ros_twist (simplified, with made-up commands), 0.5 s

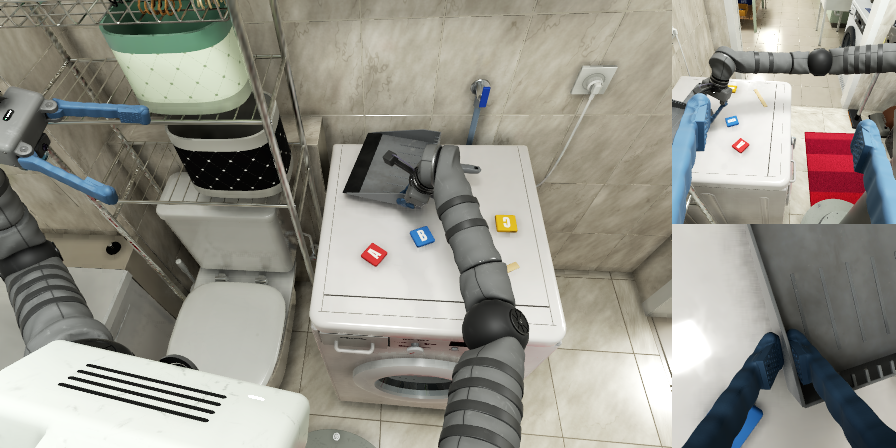R 729 46 63, 25 35 -90, 96 2 28, 2. L 314 324 526, 34 -87 -35, -94 -33 -11, 124. Camera 88 -157 923, 48 32 -82, 44 -89 -9

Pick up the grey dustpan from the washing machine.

right_twist: {linear: {x: -0.101, y: 0.051, z: -0.001}, angular: {x: 0.00, y: 0.02, z: -0.90}}
right_gripper: {position: 0.000}
left_twist: {linear: {x: 0.000, y: 0.000, z: 0.000}, angular: {x: 0.00, y: 0.00, z: 0.00}}
left_gripper: {position: 0.124}
